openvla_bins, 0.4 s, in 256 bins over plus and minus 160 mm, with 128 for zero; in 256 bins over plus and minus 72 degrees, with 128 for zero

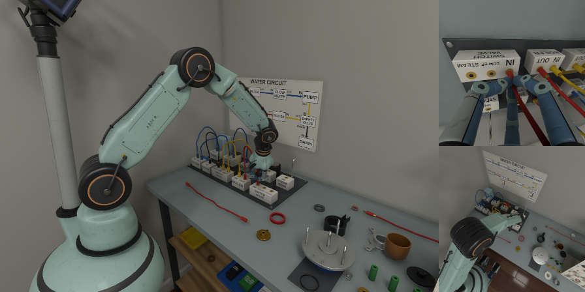R 168 135 984, 1 76 65, -29 -62 73, 3, tips 0 -7 146, 9 5 147, -9 6 147. Base. Camera 590, -5 -93 -38

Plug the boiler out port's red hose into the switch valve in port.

128 135 131 128 128 128 0 128 131 126 125 126 125 131 126 125 128 128 128
